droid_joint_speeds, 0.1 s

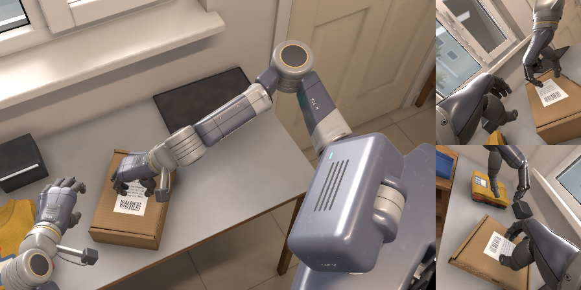R joints 26 99 -93 99 65 -58 56, 522 7 133, 7 4 -100, 89 45 8, 40, tips 15 19 124, 24 74 125, 6 74 125, -10 40 66, -22 39 60. L joints 47 64 -58 84 97 -60 -39, 584 121 182, 26 -43 -86, -45 74 -50, 40, tips 15 -19 124, 21 -74 125, 4 -74 125, -13 -75 122, -28 -76 109. Torso joints 470. Base. Camera 42 340 1142, 33 -46 -83, -81 -58 0

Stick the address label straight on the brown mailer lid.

[0.71, 0.07, 0.23, 0.80, -0.45, 0.09, 0.33, 0.58, 0.000, 0.000, 0.000, 0.000, 0.000, 0.000, 0.000, 0.000, 0.000, 0.000, 0.000, 0.000, 0.000, 0.000, 0.000, 0.00, -0.01, 0.00, -0.01, 0.01, 0.00, -0.02, 0.58, 0.000, 0.000, 0.000, 0.000, 0.000, 0.000, 0.000, 0.000, 0.000, 0.000, 0.000, 0.000, 0.000, 0.000, 0.000, 0.003, 0.000, 0.000, 0.00]
